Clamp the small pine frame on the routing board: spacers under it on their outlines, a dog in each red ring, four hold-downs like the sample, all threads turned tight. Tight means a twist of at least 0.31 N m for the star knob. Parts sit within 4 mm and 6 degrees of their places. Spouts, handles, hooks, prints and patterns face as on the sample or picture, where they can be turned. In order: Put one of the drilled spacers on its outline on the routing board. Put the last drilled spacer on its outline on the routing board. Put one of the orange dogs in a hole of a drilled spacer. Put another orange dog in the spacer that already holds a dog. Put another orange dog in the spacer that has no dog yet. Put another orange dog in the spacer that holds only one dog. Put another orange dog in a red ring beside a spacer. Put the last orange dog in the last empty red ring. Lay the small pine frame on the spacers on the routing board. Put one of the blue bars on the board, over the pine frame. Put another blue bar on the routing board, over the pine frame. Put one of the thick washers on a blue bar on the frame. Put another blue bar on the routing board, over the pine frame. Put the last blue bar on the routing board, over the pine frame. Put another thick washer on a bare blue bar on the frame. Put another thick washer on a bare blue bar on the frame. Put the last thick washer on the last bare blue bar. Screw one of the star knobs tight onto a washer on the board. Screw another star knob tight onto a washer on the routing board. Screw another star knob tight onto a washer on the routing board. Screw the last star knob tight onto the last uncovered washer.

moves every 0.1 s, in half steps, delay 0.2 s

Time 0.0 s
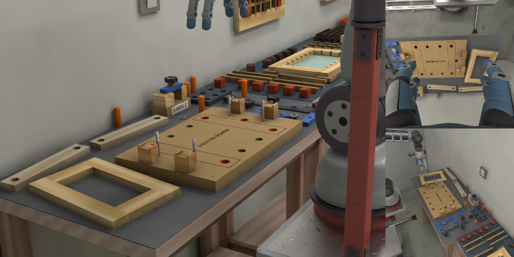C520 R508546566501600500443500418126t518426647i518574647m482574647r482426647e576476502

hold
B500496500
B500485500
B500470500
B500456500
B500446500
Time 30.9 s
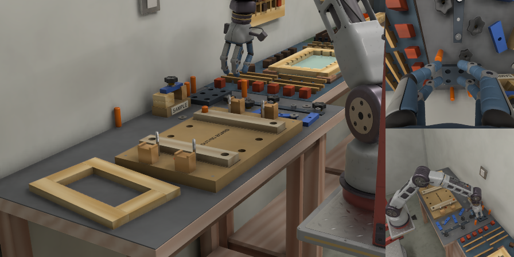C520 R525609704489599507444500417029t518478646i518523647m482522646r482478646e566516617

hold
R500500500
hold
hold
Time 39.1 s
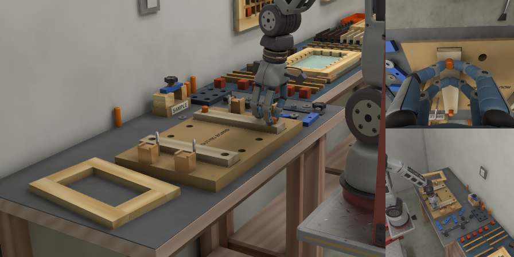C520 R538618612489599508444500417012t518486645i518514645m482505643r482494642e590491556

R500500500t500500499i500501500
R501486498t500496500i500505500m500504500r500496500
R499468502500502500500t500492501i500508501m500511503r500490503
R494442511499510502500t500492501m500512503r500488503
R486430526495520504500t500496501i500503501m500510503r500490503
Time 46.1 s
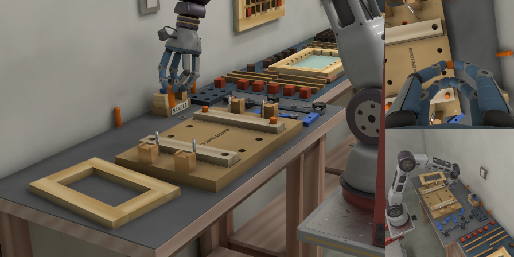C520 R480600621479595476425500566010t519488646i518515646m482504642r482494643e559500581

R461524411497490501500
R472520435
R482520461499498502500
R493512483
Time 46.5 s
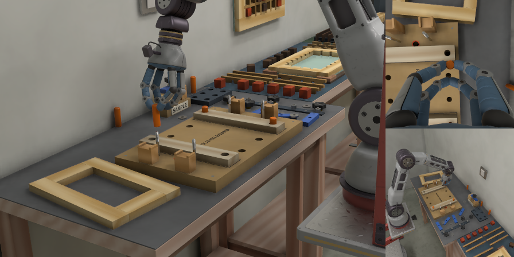C520 R471604600482594472418501557010t519488646i518515646m482504642r482494643e554500576

hold
hold
hold
R502502501t500528484i500459473m500471480r500530480
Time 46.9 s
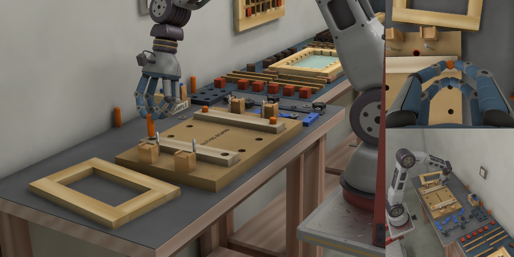C520 R469607595482594472417500556010t519488646i518515646m482504642r482494643e553501574

R502506501499500502500t500529483i500458472m500469479r500531479
R503514499i500457471m500469478
R501522498
R500530500i500458472
R499534502
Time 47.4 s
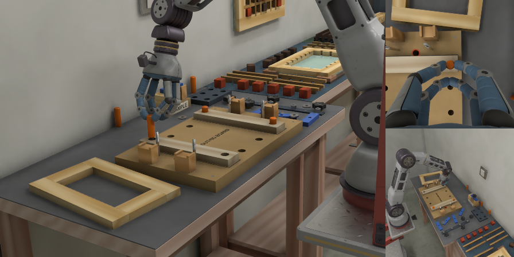C520 R469609595481594471417500556010t519488646i518515646m482504642r482494643e552501575

R500538500m500470479
R500538500
R500534500
R500528500
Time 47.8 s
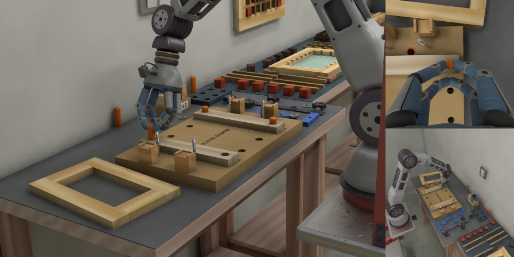C520 R469615595481594471417500556010t519488646i518515646m482504642r482494643e549503576

R500518500
Ri500458471m500469478r500532478
hold
hold
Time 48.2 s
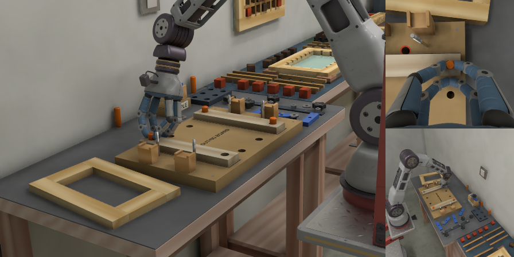C520 R469620595480594471417500556010t519488646i518515646m482504642r482494643e547504577

R500506500t500516492i500476488m500482490r500518490
R500502500t499500500i500499500m500499500r500501500
Rt500499500i500500501m500501500r500499500
Ri500501500
R500502500t500500499m500500499r500500499
R500500500t500500499i500501500
R500486500t500496500i500505500m500504500r500496500
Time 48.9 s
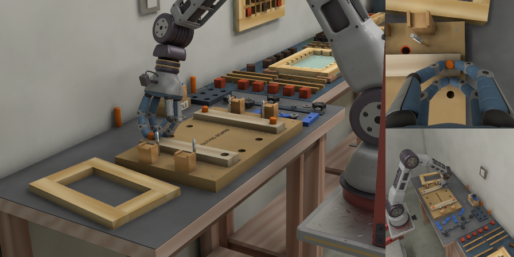C520 R469620595480594471417500556014t519486646i518516646m482506643r482492643e548504577

R498470504503504499500t500493500i500507500m500510502r500491502
R489456521504518497500t500494501i500506500m500512503r500490503
R477456542505536496500t500497501i500502501m500510503r500492503
R470470556506552497500i500499501m500506502r500495502
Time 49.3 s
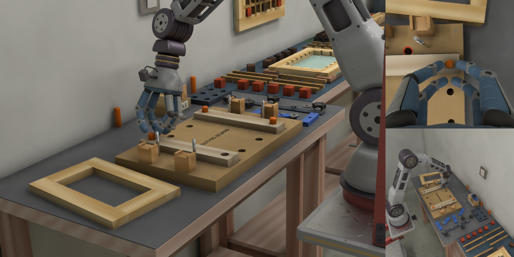C520 R469616596480594473419500558025t519480646i518521646m482512644r482487644e549503577

R467486562507562499500i500498500
R466498563506568501500
R468502564505568503500m500501500r500499500
R466504563506568506500m500501500r500499500
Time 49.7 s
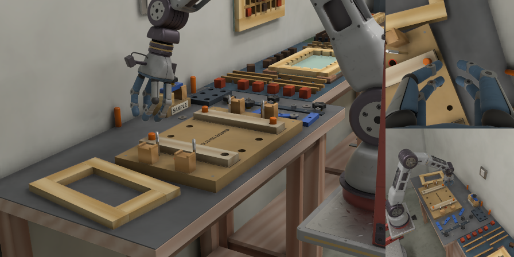C520 R462610608474595486447498585027t519479647i518521647m482520646r482480647e550503577

R466504563504568509500
R466504563502568513500
R466504563501568514500
R466504563502566517500
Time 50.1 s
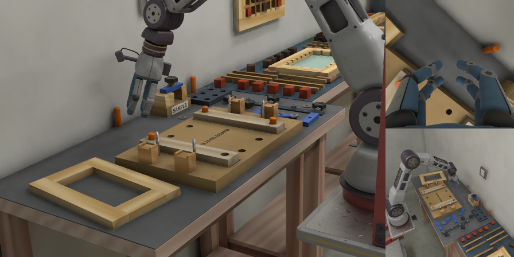C520 R455611622467594503493494600026t519479647i518521646m482520646r482479647e547504579

R466504563500564521500
R464508567500558521500
R465508565499548518500
R473512551499530511500
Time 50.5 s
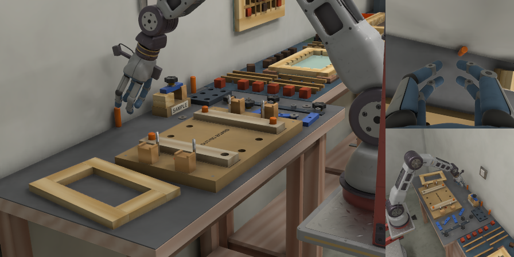C520 R448612634462590519535495594026t519479647i518521646m482521646r482479647e543507582

R484512534499512506500
R491510516
R497504505502500501500
hold
